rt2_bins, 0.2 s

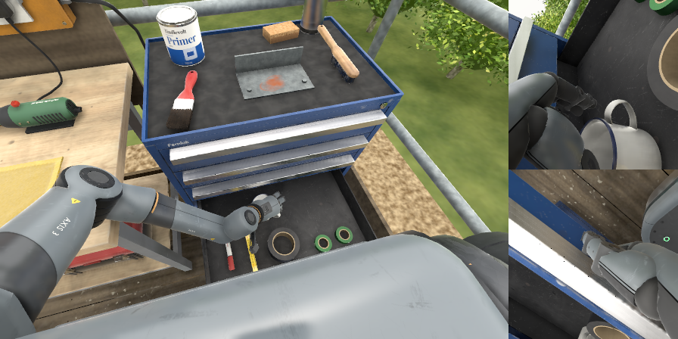R 104 -288 105, 100 -1 7, 7 1 -100, 0, tips 66 95 79, 27 74 101, 6 77 107, -15 71 102. L 377 -127 91, 41 2 -91, -18 98 -6, 96, tips 17 13 122, 29 -102 125, 6 -107 125, -18 -107 121. Camera 117 -17 832, 51 -13 -85, -24 -97 0

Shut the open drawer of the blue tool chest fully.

0 128 128 128 128 128 128 255 128 128 128 128 128 128 128 128 128 128 128 128 116 125 151 132 130 122 0 128 128 128 128 128 128 128 128 128 128 128 128
